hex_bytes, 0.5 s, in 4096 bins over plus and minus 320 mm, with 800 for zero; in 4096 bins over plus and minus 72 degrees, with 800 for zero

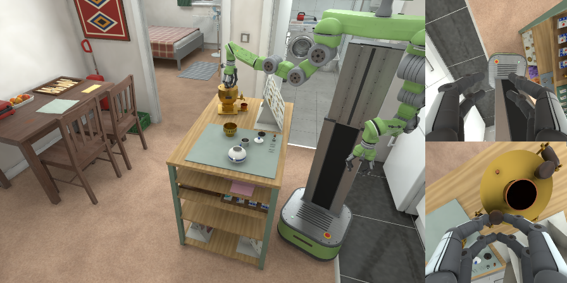R 112 697 1637, 0 100 0, 70 0 72, 20, tips 18 -17 146, 18 18 146, -18 7 142, -18 -6 142. L 716 858 934, 0 100 0, -78 0 62, 40, tips 18 28 146, 18 -28 146, -18 -28 146, -18 28 146. Base. Camera 1794, -1 58 81, 100 2 0

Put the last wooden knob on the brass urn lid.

7FC80681C800800800F5D800800800800800800800800800800800800800800800800800800AEF800800800800800800800800800800800800800800800
